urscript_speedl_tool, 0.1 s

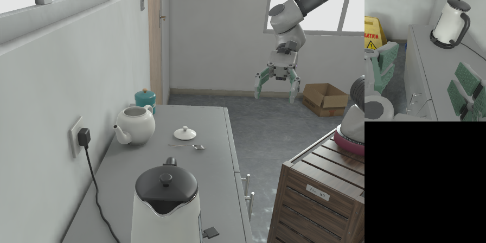R 269 323 825, -35 48 -80, -90 4 42, 84. Camera 585, 1 45 89, 100 -2 0

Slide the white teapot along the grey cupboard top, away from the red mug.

speedl(in_tool([-0.045, 0.226, -0.022, 0.06, -0.49, -0.10]), a=5)
rq_move(81)
